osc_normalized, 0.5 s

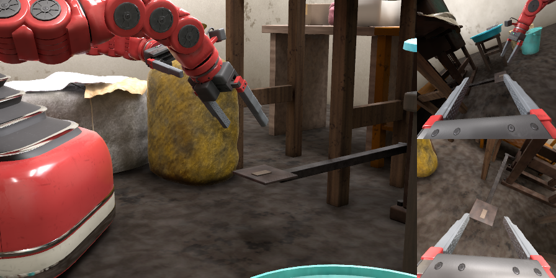R 573 22 290, 41 51 -75, 86 -48 15, 80. L 426 267 372, 79 -58 -20, -61 -74 -27, 80. Camera 686 -1024 491, -17 96 -22, 99 17 -1

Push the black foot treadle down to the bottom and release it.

done
